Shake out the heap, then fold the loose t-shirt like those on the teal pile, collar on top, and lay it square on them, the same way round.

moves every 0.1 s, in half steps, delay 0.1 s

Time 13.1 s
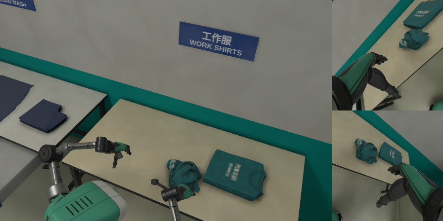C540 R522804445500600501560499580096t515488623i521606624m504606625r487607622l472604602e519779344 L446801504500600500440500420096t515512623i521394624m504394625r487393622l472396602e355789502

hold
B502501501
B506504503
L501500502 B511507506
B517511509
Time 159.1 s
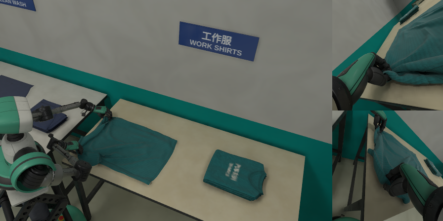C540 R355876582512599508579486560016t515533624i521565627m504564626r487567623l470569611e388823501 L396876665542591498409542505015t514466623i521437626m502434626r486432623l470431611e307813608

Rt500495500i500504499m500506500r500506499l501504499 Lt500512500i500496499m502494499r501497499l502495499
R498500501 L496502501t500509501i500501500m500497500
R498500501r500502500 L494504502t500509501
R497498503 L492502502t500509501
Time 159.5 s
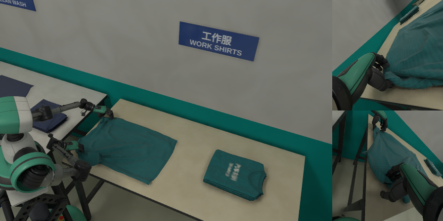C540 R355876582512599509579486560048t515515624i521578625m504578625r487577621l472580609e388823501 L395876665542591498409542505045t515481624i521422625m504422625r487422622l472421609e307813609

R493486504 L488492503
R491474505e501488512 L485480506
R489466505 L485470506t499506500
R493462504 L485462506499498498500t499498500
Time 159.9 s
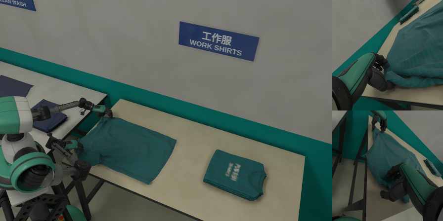C540 R353874583512599509579486560047t515516624i521578625m504578626r487578622l472580609e388822503 L393874666542591498409542505052t515489625i521422625m504422625r487422622l473420609e303813610

R513446494500498500500 L484442500500494500500t500495500
R536426486 L482424495501490502500e417472523
R550416484502498499500 L482416488499488502500e419458522
R550416484501498498500 L482416486499488502500t500498500e429452520
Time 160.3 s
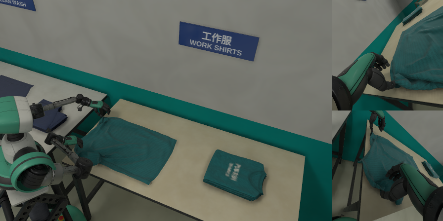C540 R356862582511599509579486560047t515516624i521578625m504578626r487578622l472580609e392819503 L390862667541591500409541501049t515486625i521422625m504422625r487422622l473420609e290810613

R548416487499496498500 L482414486499488502500
R547416489499496498500e540464487 L482414486499488502500
R547414491e538460487 L482414486499488502500
R545416490501498498500e534462489 L481414484499488502500
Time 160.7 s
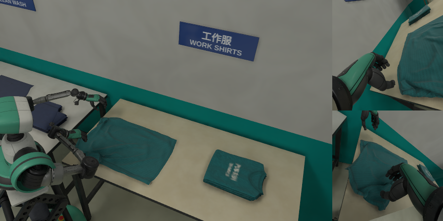C540 R366844579512599510577484562047t515516624i521578625m504578626r487578622l472580609e401812499 L386844664539592503408539493048t515484625i521422625m504422625r487422622l473420609e276800617

R545416492501498498500 L483416482499488502500
R543422492501498498500e530456490 L485422483499490502500
R526450497e521464494 L491450490
R510482499 L497480497500498500500
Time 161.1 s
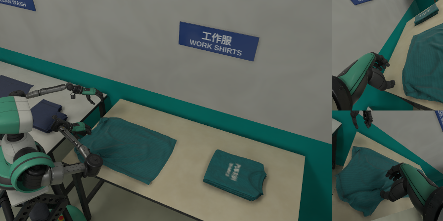C540 R375827577513598511576483563047t515516624i521578625m504578626r487578622l472580609e408803496 L382827661537593506409538485048t515484625i521422625m504422625r487422622l473420609e267790617

L500498500
hold
L500504500501502502500t500497500i500502500m500503500r500503500l500502500
L500522494500510506500t500492500i500508500m500508500r500509500l500508500
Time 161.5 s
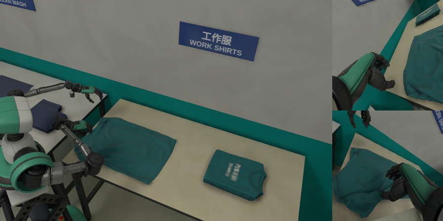C540 R377824577513598511576483563047t515516624i521578625m504578626r487578622l472580609e409801496 L382825660537593507409538484048t515484625i521422625m504422625r487422622l473420609e266789617

L503542487501518512500t500488500i500511500m500512500r500512500l500512500
L502554483502522514500t500489500i500511500m500512500r500511500l500511500
L502558483502524514500t500496499i500502500m500501500r500504500l500505500
L500558485502524516500t501483495i500509498m501504499r500503500l500503500
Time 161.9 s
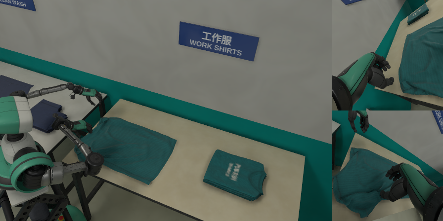C540 R377825577513598511576482563047t515516624i521578625m504578626r487578622l472580609e409801496 L382832658531595504405531494026t515473625i521433625m504433625r487434622l472431609e270792618

L500554485502524516500t500497500i500504500m500503500l500502500
L500554485502522516500t501490498i500506499m500505499
L502556483502522516500t499507502i500498501m500501500
L502556483502524516500t500495498i500503499m500502499
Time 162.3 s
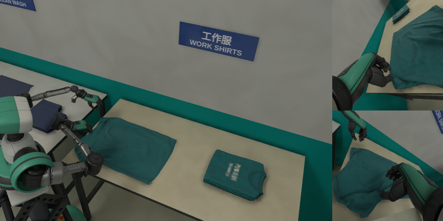C540 R377825577513598511576482563047t515516624i521578625m504578626r487578622l472580609e409801496 L381844655521598501403520511012t516465623i521439625m504437625r487436622l472435609e276796618

L502554483500524515500t501484494i500509497m500505498
L502554483500524515500t500499500i500501500m500500501
L502556483502522516500t499510503i500495502e541510497
L500556485504522515500i500494502e541510497
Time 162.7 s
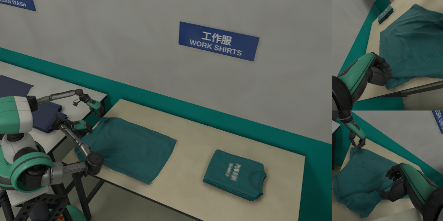C540 R377825577513598511576482563047t515516624i521578625m504578626r487578622l472580609e409801496 L381857651510600499405510529000t516456620i521443623m504441624r487437622l472435609e284801617

L500550485502522514500e540512495
L501532489500514508500m500499500
L501510498
hold
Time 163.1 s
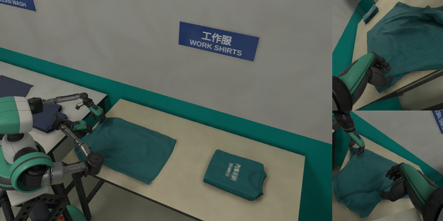C540 R377825577513598511576483563047t515516624i521578625m504578626r487578622l472580609e409802496 L381867648500600500409501542017t515469624i521438625m504438625r487437622l472435609e292803616

hold
hold
hold
L500510500
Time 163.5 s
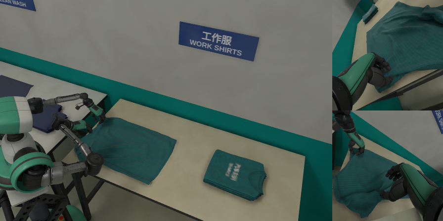C540 R377824577513598511576482563047t515516624i521578625m504578626r487578622l472580609e409802496 L381867648500600500409500542017t515469624i521438625m504437625r487437622l472435609e292803616

L500520500
L499524498
L499522498
L500522500
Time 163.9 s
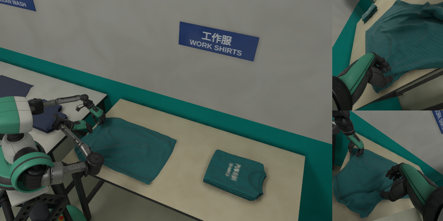C540 R377825577513598511576483563047t515516624i521578625m504578626r487578622l472580609e409802496 L381871648500600500409500542017t515469624i521438625m504437625r487437622l472435609e293804616

L498522501
L500524500
L500522500
L500512500
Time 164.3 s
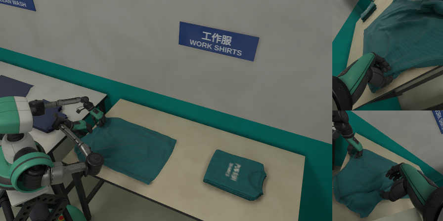C540 R377825577513598511576482563047t515516624i521578625m504578626r487578622l472580609e409802496 L381876648500600500409501542017t515469624i521438625m504437625r487437622l472435609e294807615

L498504501
hold
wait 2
L500502500
L500506500
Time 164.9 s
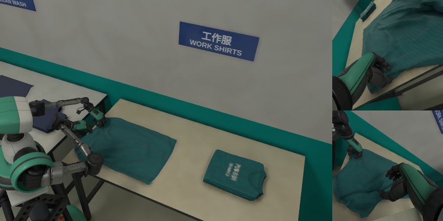C540 R377825577513598511576483563047t515516624i521578625m504578626r487578622l472580609e409802496 L381877648500600500409500542017t515469624i521438625m504437625r487437622l472435609e295807614

L500508500
L500506500t501500501
hold
hold
L500504500501500502500
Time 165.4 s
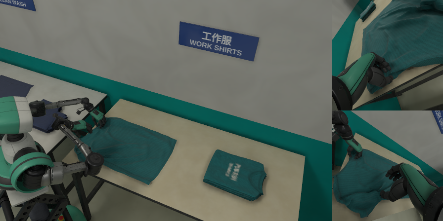C540 R377824577513598511576482563047t515516624i521578625m504578626r487578622l472580609e409802496 L381878648501600500409501542017t516469625i521438625m504437625r487437622l472435609e296808614

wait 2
Li500499501
Lt499504500i501495501m500496501r500497500l500496500
Lt499509499i501488500m500489500r500491500l500491500
Lt499514499i500480500m500481500r500486500l500487500
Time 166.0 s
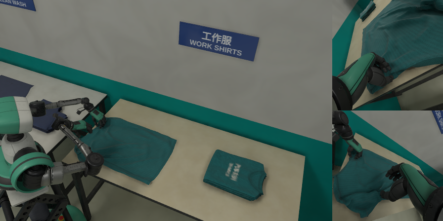C540 R377824577513598511576482563047t515516624i521578625m504578626r487578622l472580609e409802496 L381878648500600500409500542017t516469625i521438625m504437625r487436622l472434609e296808614

Lt500517499i500473499m500475499r500485500l501487500
Lt500518500i500470498m500472498r500483500l501486500
Lt500518500i500470496m500471497r500483500l500486498
Lt500518500i499474495m500472496r500482499l500486496
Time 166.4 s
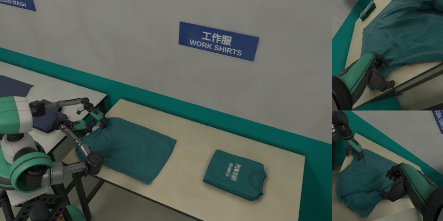C540 R377825577513598511576482563047t515516624i521578625m504578626r487578622l472580609e409802496 L381878648500600500409500542062t515488624i521411625m504411624r487418622l473417610e296808614

Lt500518499i499482495m500474495r500486499l499485494
Li500500502m500491500r500487500l499488494
Lt500506499i500507504m500507504r500492500
Li501509504m500513505
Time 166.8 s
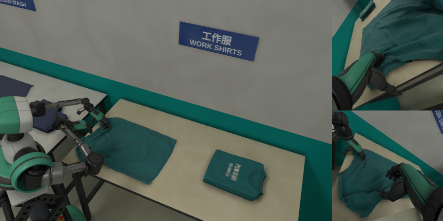C540 R377825577513598511576483563047t515516624i521578625m504578626r487578622l472580609e409802496 L381879648500600500409500542096t515510624i521385620m504380620r487397622l472398604e296808614

Li500505502l501500500
Ll501501501
L503500497m500503501
L505500496l500499500
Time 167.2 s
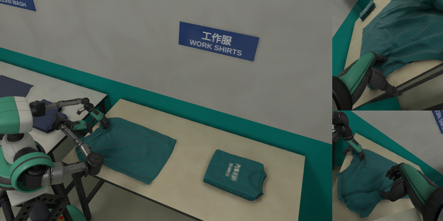C540 R377825577513598511576482563047t515516624i521578625m504578626r487578622l472580609e409802496 L381878648500600500409500542096t515512623i521396625m504392625r487393622l472396602e296808614

L505500496
L505502496
L507502496
L507502496
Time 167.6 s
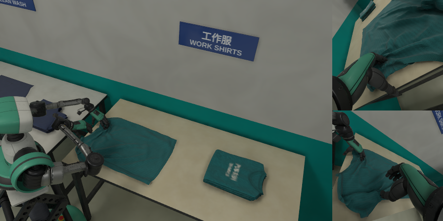C540 R377825577513598511576482563047t515516624i521578625m504578626r487578622l472580609e409802496 L382878648500600500409500542096t515512623i521396625m504395625r487393622l472397603e296808614

L508502498
L506502498m500499500
L505502496
L507502496m500498500
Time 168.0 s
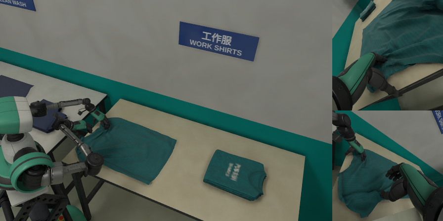C540 R377825577513598511576482563047t515516624i521578625m504578626r487578622l472580609e409802496 L383878647500600500409500542096t515512623i521396625m504395625r487393622l472397603e298808614

L507502496
L507502496
L507502496m500498500
L507502496
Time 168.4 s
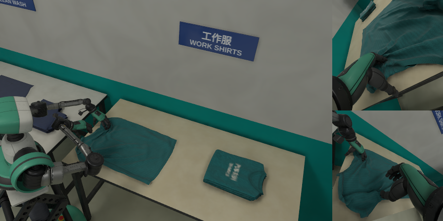C540 R377825577513598511576482563047t515516624i521578625m504578626r487578622l472580609e409802496 L385878646500600500409500542096t515512623i521396625m504395625r487393622l472397603e298808614

L507502496
L507502496m500498500
L508502498
L508502498
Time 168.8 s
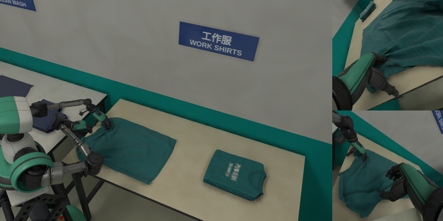C540 R377825577513598511576482563047t515516624i521578625m504578626r487578622l472580609e409802496 L386878646500600500409500542096t515512623i521396625m504394625r487393622l472397603e299808613

L507502496m499498500
L507502496
L507502496
L507502496
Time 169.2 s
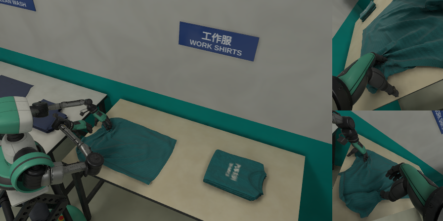C540 R377824577513598511576482563047t515516624i521578625m504578626r487578622l472580609e409802496 L387878645500600500409500542096t515512623i521396625m504393626r487393622l472397603e301808613

L505502496m500498499
L506504498
L508502498
L507502496m500499500
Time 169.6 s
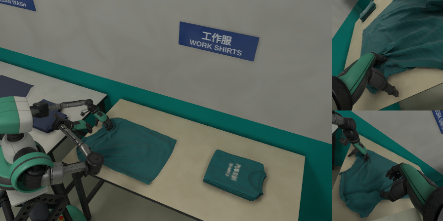C540 R377824577513598511576482563047t515516624i521578625m504578626r487578622l472580609e409802496 L389879644500600500409500542096t515512623i521396625m504393625r487393622l472397603e302809613

L507502496i501497499
L507502496
L507502496m500500501
L507502496i500498499
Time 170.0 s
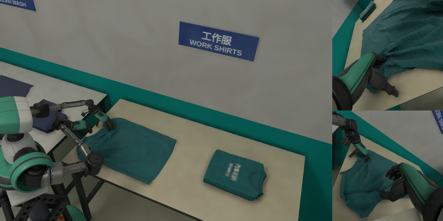C540 R377824577513598511576482563047t515516624i521578625m504578626r487578622l472580609e409802496 L390879644500600500409500542096t515512623i521394624m504393625r487393622l472397603e303809612

Li500499500
Li499500500
Li500499500
hold
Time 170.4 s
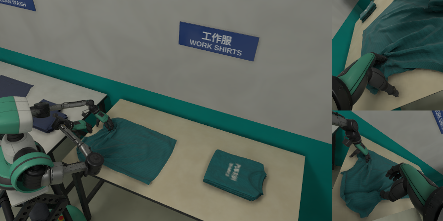C540 R377824577513598511576482563047t515516624i521578625m504578626r487578622l472580609e409802496 L391879643501600500409501542096t515512623i521394624m504394625r487393622l472397603e303809612

hold
L500496500
L498484501
L499472502
L499468502
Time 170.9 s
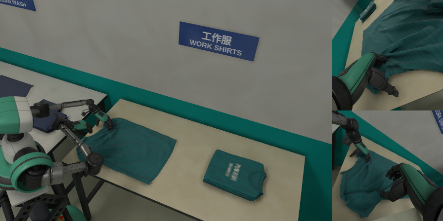C540 R377825577513598511576483563047t515516624i521578625m504578626r487578622l472580609e409802496 L391877643500600500409500542096t515512623i521395625m504393626r487393622l472397603e302808613

L500476500m500501500
hold
L499496498
hold
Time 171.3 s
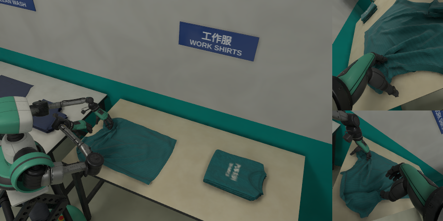C540 R377824577513598511576482563047t515516624i521578625m504578626r487578622l472580609e409802496 L391873644500600500409500542096t515512623i521395625m504394626r487393622l472397603e301807614

L500500500
L500498500t500498501i500503501m500503500r500503500l500503501
L500488500t500492502i500509501m500508500r500508500l500507504e495488505
L498478499500502500500t500488501i500512500m500511499r500512500l500510505e491486507
L492480492500508500500t500487501i500510500m500511500r500512500l500511504e489490505
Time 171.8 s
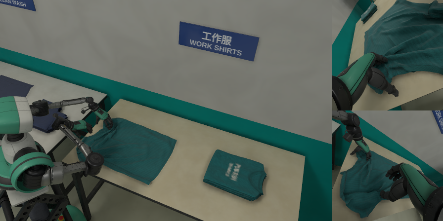C540 R377825577513598511576483563047t515516624i521578625m504578626r487578622l472580609e409802496 L391872644500600500409500542096t515510624i521400626m504397626r487397622l473401605e301806614

L485492481500514500500i500509500m500512500r500512500l500510503
L482498478500516500500i500512500m500512500r500512500l500511501
L482498478500518500500t500497498m500512500r500512500l500512500
L482496478500518500500t500493499i500510500m500512500r500512500l500510500
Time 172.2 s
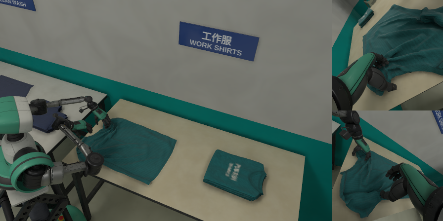C540 R377825577513598511576482563047t515516624i521578625m504578626r487578622l472580609e409801496 L388869641500600500413500549068t515496625i521414626m504413625r487413622l473415610e298805615

L482498478498518501500t500491500i500511500m500512500r500512500l500504500
L482498478498516501500t500489500i500507500m500510500r500505500l500504500
L483498478500516500500t500489500i500506500m500505500r500505500
L483498478500518500500t500489500m500503500r500503500l500503500
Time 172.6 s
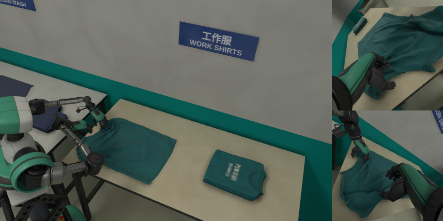C540 R377825577513598511576483563047t515516624i521578625m504578626r487578622l472580609e409801496 L384869636500600500420500560045t515487625i521427626m504428625r487427622l473425609e294805615

L482498478498518501500t501492499i500508499m500504499
L482498478498518501500t500499500i500501500m500501500
L483498478500516500500t500496499i500502499m500501500
L490498486500510500500t500499500i500497500m500499500
